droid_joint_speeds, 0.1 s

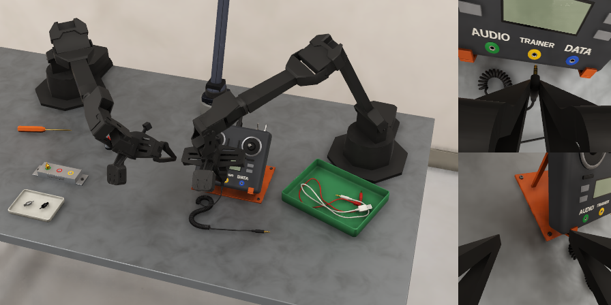R joints 43 45 55 45 85 49, 357 5 98, -51 48 -71, 32 87 36, 60. L joints 41 29 77 6 89 50, 371 167 86, -26 8 -96, -15 98 12, 7. Camera 1545 668 1233, -71 -29 -64, -36 93 -2

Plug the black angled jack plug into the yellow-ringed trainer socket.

[0.00, 0.00, 0.00, 0.00, 0.00, 0.00, 0.09, 0.00, -0.08, 0.16, 0.06, -0.16, 0.05, 0.97]
